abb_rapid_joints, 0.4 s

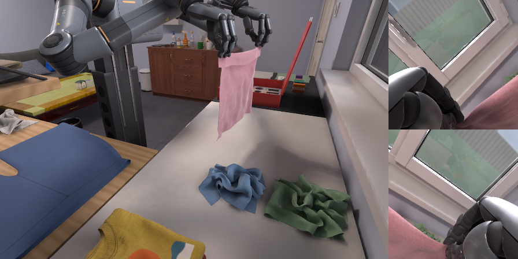R joints 35 45 -33 124 19 -85 54, 602 -142 1116, 26 0 -97, 97 1 26, 0, tips 16 46 121, 24 55 124, 6 54 123, -13 51 121. L joints 42 50 -42 124 24 -80 61, 601 105 1119, 26 -4 -96, -96 8 -26, 0, tips 13 -51 119, 24 -48 122, 6 -58 125, -13 -50 121. Torso joints 723. Base. Camera 889 -679 1199, -52 72 -47, 81 58 0
T_ROB_R: MoveAbsJ [34.8,44.8,-33.2,123.6,19.4,-85.3,54.3], vmax, fine, tool0;
T_ROB_R: g_MoveTo 0.0;
T_ROB_R: Set_thumb [16.3,46.2,120.6];
T_ROB_R: Set_index [24.2,54.9,123.6];
T_ROB_R: Set_middle [5.6,54.1,123.3];
T_ROB_R: Set_ring [-13.0,51.4,121.0];
T_ROB_L: MoveAbsJ [42.2,50.0,-41.8,123.8,24.2,-80.3,61.2], vmax, fine, tool0;
T_ROB_L: g_MoveTo 0.0;
T_ROB_L: Set_thumb [13.2,-50.5,118.9];
T_ROB_L: Set_index [23.6,-48.0,122.0];
T_ROB_L: Set_middle [5.6,-58.5,125.4];
T_ROB_L: Set_ring [-12.8,-50.0,121.1];
Set_torso [723.1];
Set_base [0.0,0.0,0.0];

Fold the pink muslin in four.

T_ROB_R: MoveAbsJ [34.5,45.0,-32.9,123.8,19.5,-85.1,54.2], vmax, fine, tool0;
T_ROB_R: Set_thumb [21.8,71.9,106.2];
T_ROB_R: Set_index [22.3,37.6,115.4];
T_ROB_R: Set_middle [5.6,46.1,119.6];
T_ROB_R: Set_ring [-13.0,50.4,121.0];
T_ROB_L: MoveAbsJ [42.4,49.8,-42.0,123.8,24.1,-80.6,61.3], vmax, fine, tool0;
T_ROB_L: Set_thumb [21.3,-72.7,105.8];
T_ROB_L: Set_index [22.7,-34.8,115.0];
T_ROB_L: Set_middle [5.6,-46.4,119.0];
T_ROB_L: Set_ring [-12.9,-49.9,121.1];
Set_base [0.0,0.0,10.6];
